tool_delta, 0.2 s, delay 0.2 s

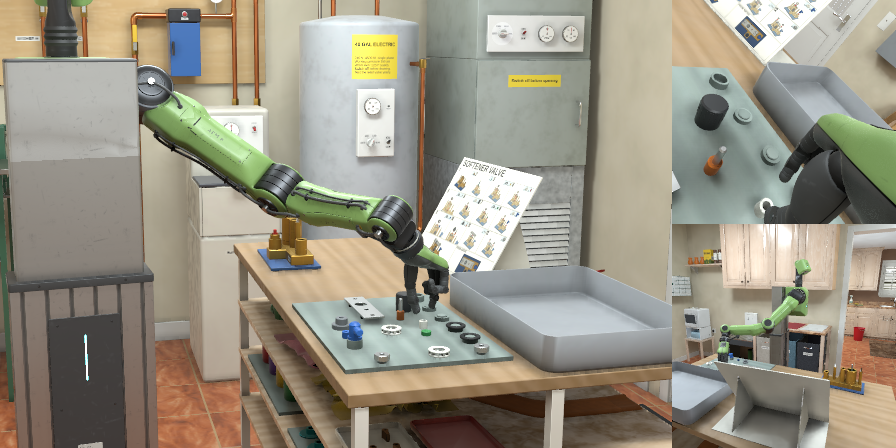R 179 523 1929, 3 100 2, 75 -4 66, 16, tips 15 25 124, 15 69 125, 6 44 74, -10 40 66. Base. Camera 1401, 0 18 98, 100 0 0

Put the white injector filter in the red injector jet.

R499498525500500509501t500500500i500500500m500500500r500500500 B500500500
